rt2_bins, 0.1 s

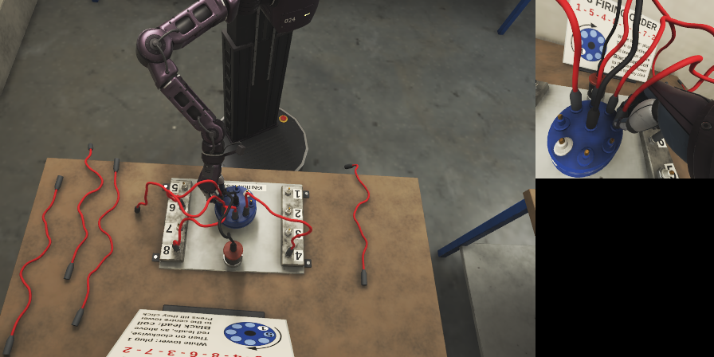R 480 -443 971, 32 17 -93, 58 -81 6, 9, tips 13 29 105, 18 51 108, 2 50 107, -8 34 56, -18 33 50. Base. Camera 919 -626 2069, -35 28 -90, 47 88 8

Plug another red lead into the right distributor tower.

0 128 128 124 128 128 128 255 125 114 134 128 128 128 128 128 128 128 128 128 128 128 128 128 128 128
